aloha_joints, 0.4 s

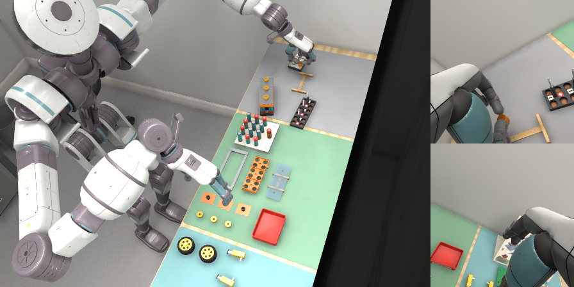R joints 101 48 -66 126 -120 97 -110, 628 -121 409, 0 0 -100, 100 0 0, 119, tips 21 -14 152, 30 130 154, 6 130 155. L joints 109 99 -111 104 63 -38 37, 533 694 135, 0 -1 -100, -95 -30 1, 2, tips 24 -42 134, 27 -74 136, 9 -55 79. Torso joints 513. Base. Camera 1128 -562 1558, -40 42 -82, 83 54 -14
[1.911, 1.734, -1.942, 1.820, 1.101, -0.668, 0.642, 0.02, 0.024, -0.042, 0.134, 0.027, -0.074, 0.136, 0.009, -0.055, 0.079, 1.755, 0.834, -1.149, 2.195, -2.091, 1.697, -1.927, 1.00, 0.021, -0.014, 0.152, 0.030, 0.130, 0.154, 0.006, 0.130, 0.155, 0.513, 0.000, 0.000, 0.000]

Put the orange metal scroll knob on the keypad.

[1.911, 1.755, -2.035, 1.603, 1.652, -0.486, -0.140, 0.00, 0.025, -0.050, 0.130, 0.028, -0.067, 0.132, 0.009, -0.055, 0.079, 1.756, 0.834, -1.149, 2.193, -2.091, 1.697, -1.928, 1.00, 0.021, -0.014, 0.152, 0.030, 0.130, 0.154, 0.006, 0.130, 0.155, 0.513, 0.000, 0.000, 0.000]
